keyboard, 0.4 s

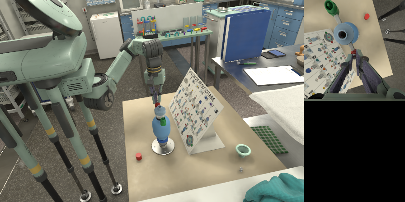R -23 505 750, 0 100 0, -96 0 27, 9. Base. Camera 767, -5 57 82, 100 10 0

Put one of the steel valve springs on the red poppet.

> z17
